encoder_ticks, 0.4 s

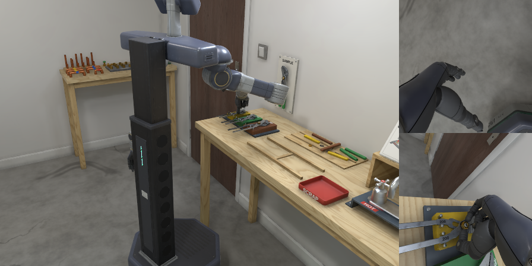R joints 24 70 -98 88 46 -49 39, 517 25 893, 3 1 -100, 78 62 3, 9, tips 18 30 106, 18 64 107, 6 43 70, -10 40 61, -22 40 56. L joints 90 12 -5 31 2 -34 -7, 107 468 496, -9 -47 -88, -15 -87 48, 96, tips 15 12 123, 21 -106 124, 4 -106 125, -13 -107 122, -28 -104 102. Torso joints 616. Base. Camera -948 -1185 1612, 63 66 -41, 72 -69 0
2318,2839,933,3044,2573,1490,2488,9,18,30,106,18,64,107,6,43,70,-10,40,61,-22,40,56,3069,2181,1996,2402,2073,1656,1970,96,15,12,123,21,-106,124,4,-106,125,-13,-107,122,-28,-104,102,616,0,0,2048

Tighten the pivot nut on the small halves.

2320,2887,925,2919,3052,1585,1827,10,18,30,106,18,65,107,6,43,74,-10,40,65,-22,40,58,3069,2181,1996,2403,2073,1656,1970,96,15,12,123,21,-106,124,4,-106,125,-13,-107,122,-28,-104,102,616,0,0,2048
